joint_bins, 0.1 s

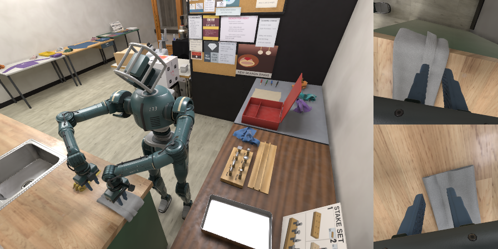R joints 95 38 -105 94 93 -78 -26, 488 -175 180, 0 0 -100, -99 14 0, 34. L joints 91 15 -101 78 92 -78 -35, 513 32 175, 3 -1 -100, 99 -15 3, 22. Torso joints 508. Base. Camera 844 551 1005, -74 -30 -61, -33 94 -7

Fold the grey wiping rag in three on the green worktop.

128 128 128 128 128 128 128 79 128 135 124 144 115 136 141 50 128 128 128 128
